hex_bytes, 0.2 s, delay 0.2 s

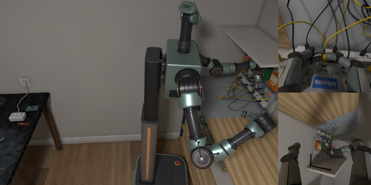R 641 811 844, 38 58 73, -89 0 46, 126, tips 0 -75 146, 12 74 147, -12 74 147. L 891 986 1342, 14 99 -4, -9 6 99, 5, tips 0 11 128, 12 -7 132, -12 -14 132. Base. Camera 1096, 0 60 80, 100 0 0

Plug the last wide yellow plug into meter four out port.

8008008008008008000008008008008008008008008008008AA7FB7598007F4800FFF800800800800800800800800800800800800
